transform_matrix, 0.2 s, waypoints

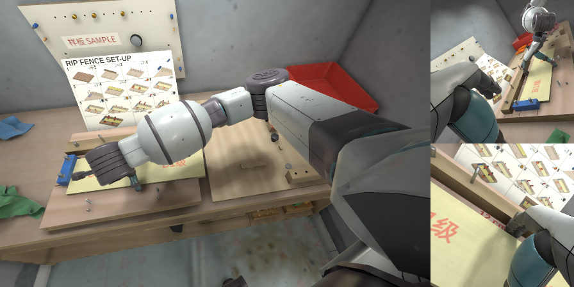R 570 55 53, 0 -4 -100, 95 -32 1, 119, tips 20 -25 145, 30 142 146, 7 141 148. L 636 511 241, 9 -33 -94, -22 91 -35, 119, tips 21 14 152, 30 -130 154, 6 -130 154. Base. Head -27 54. Camera 143 -34 655, 53 -27 -81, -46 -89 0
right matrix: 0.323 0.946 0.001 0.570 0.946 -0.323 -0.036 0.055 -0.034 0.013 -0.999 0.053; gripper: 0.119; thumb: 0.020 -0.025 0.145; index: 0.030 0.142 0.146; middle: 0.007 0.141 0.148
left matrix: -0.972 -0.220 0.086 0.636 -0.237 0.912 -0.335 0.511 -0.005 -0.346 -0.938 0.241; gripper: 0.119; thumb: 0.021 0.014 0.152; index: 0.030 -0.130 0.154; middle: 0.006 -0.130 0.154
base: 0.000 0.000 0.000
head: -0.478 0.937

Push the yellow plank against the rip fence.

right matrix: 0.309 0.946 0.095 0.569 0.951 -0.306 -0.045 0.056 -0.013 0.104 -0.994 0.059; thumb: 0.021 -0.025 0.145; index: 0.030 0.143 0.146; middle: 0.006 0.143 0.148
head: -0.477 0.937
